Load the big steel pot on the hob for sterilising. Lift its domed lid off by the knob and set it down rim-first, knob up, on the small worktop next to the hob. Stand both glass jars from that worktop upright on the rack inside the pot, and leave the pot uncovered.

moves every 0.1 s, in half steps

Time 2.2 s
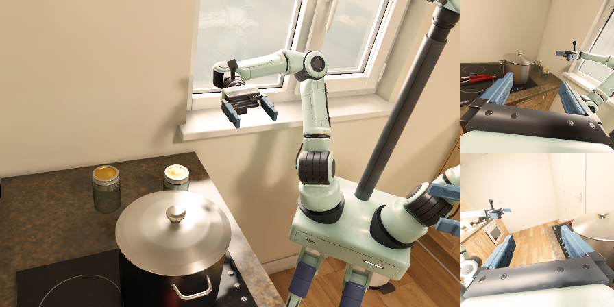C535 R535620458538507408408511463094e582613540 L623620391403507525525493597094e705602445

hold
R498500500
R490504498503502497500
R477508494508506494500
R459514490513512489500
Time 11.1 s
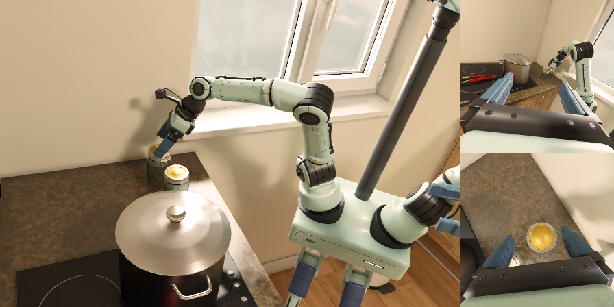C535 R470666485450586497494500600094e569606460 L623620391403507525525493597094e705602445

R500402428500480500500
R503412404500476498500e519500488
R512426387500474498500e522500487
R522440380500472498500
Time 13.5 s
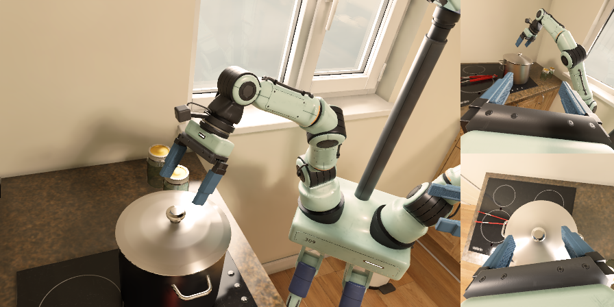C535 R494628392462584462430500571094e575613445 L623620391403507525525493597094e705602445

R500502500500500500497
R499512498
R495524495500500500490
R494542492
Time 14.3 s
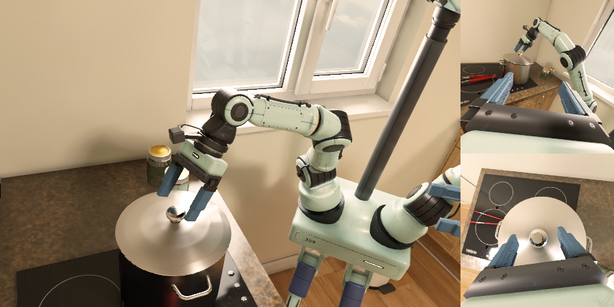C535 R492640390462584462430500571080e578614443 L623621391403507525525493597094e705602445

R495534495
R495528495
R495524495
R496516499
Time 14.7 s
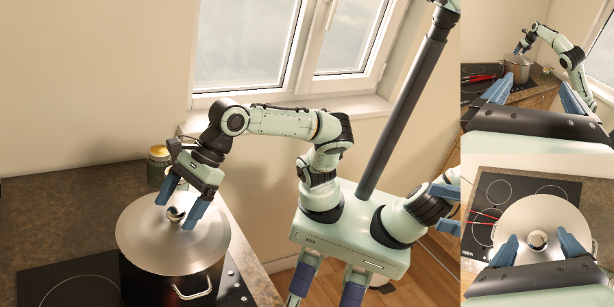C535 R491644389462584462430500571080e579614442 L623621391403507525525493597094e705602445

R498508500
hold
R500500500500500500460
R500500500500500500460
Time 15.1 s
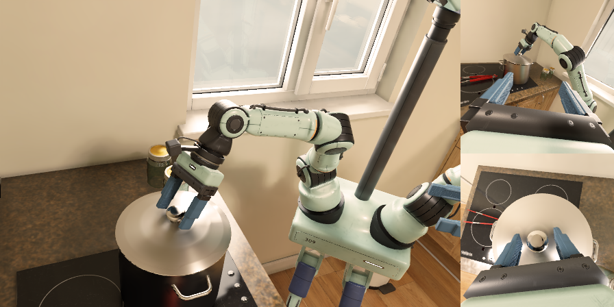C535 R491645389462584462430500571050e579615442 L623621391403507525525493597094e705602445

R500500500500500500460
R500500500500500500460
R500498500
R500488500
R500474500
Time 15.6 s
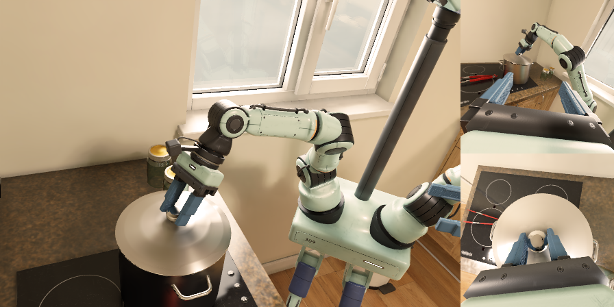C535 R491645389462584462430500571040e579615442 L623621391403507525525493597094e705602445

R500458500
R500452500
R502454500
R501464502
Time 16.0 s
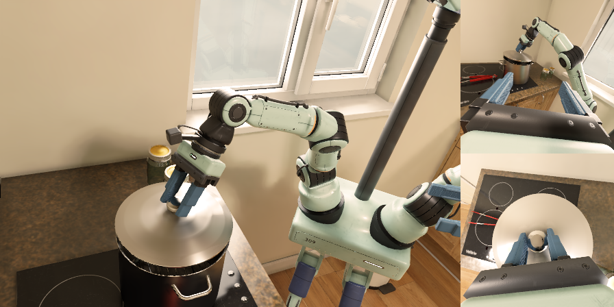C535 R491638389462584462430500571040e576615443 L623620391403507525525493597094e705602445

R502478500
R500490500
hold
hold
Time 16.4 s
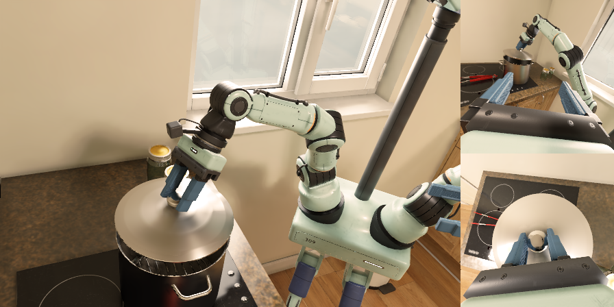C535 R491635389462584462430500571040e574615443 L623621391403507525525493597094e705602445

hold
R490496514500502500500
R476494529500506500500
R453492556500512500500
R435492577500514500500e465500516
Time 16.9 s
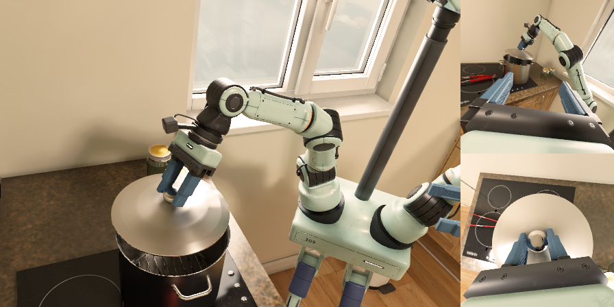C535 R487634393461584463432500573040e572614445 L623621391403507525525493597094e705602445

R422492596500518500500e455502522
R418492605500520500500
R418492612500520500500
R422494613500520502500
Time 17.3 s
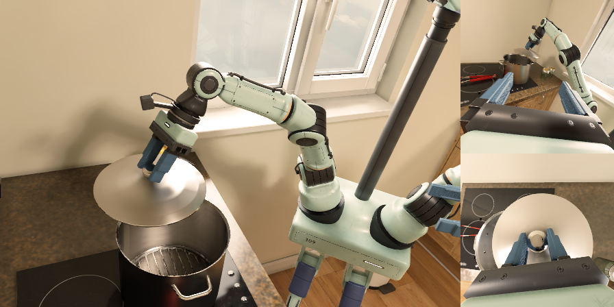C535 R473633411457585468441500581040e564615449 L623621391403507525525493597094e705602445

R424498615500520502500
R424504613500522502500
R424510615502522500500
R422518613500522500500
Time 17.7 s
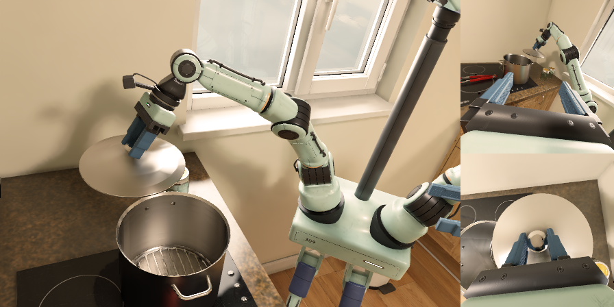C535 R459634431453584474452500588040e554616456 L623621391403507525525493597094e705602445

R421532602500520500500
R420548589500520500500
R425566570500518500500
R432582551500518502500e455544497
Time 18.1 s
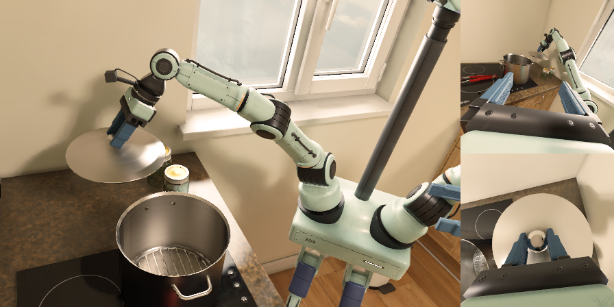C535 R447640446451585479461500592040e543622462 L623620391403507525525493597094e705602445

R445602532500514502500e475540477
R459616516500514500500
R472626505502510500500
R481630495500510500500
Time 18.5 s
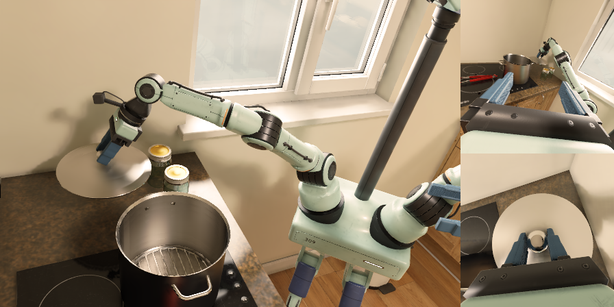C535 R436662452449584484471500596040e540628457 L623620391403507525525493597094e705602445

R490626489502508500500
R495614488500506500500
R498596491
R499578496500502500500
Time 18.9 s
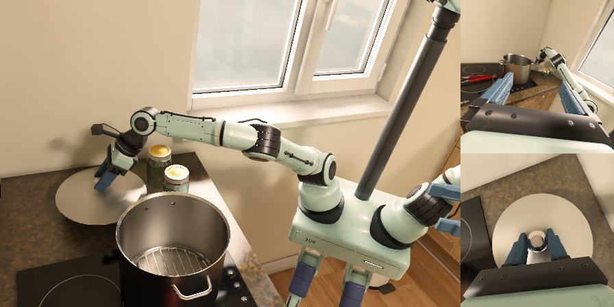C535 R434683450448584486475500597040e540633451 L623621391403507525525493597094e705602445

R500556498e497520481
R502540499e498518485
R502526499e499512489
R502518499e499506496
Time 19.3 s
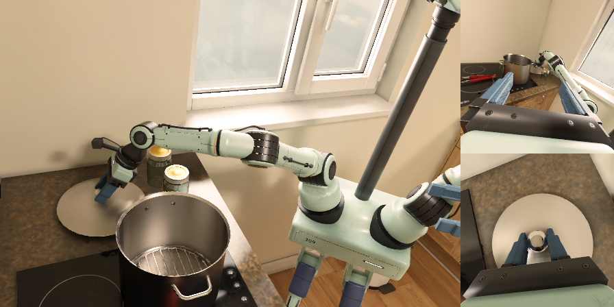C535 R434692450448584487475500597040e539636449 L623621391403507525525493597094e705602445

R502508500e499502498
Re498500500
hold
hold
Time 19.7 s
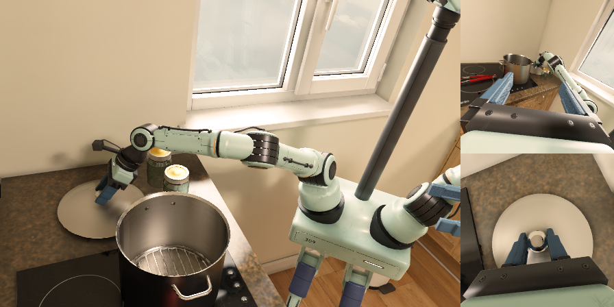C535 R435693450448584486475500597040e539637448 L623621391403507525525493597094e705602445

R500502500500500500526
hold
hold
hold
R500498500
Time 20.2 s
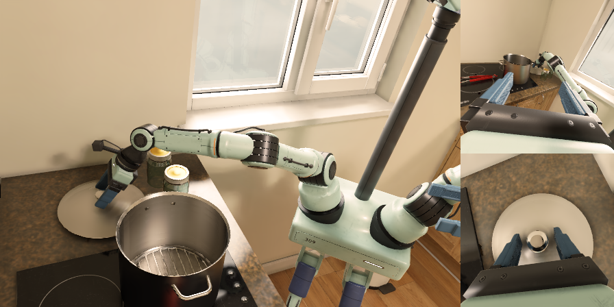C535 R435693450448584486475500597066e539637448 L623621391403507525525493597094e705602445

R504484501
R510468502
R523446506500500498500
R539434510501500496507
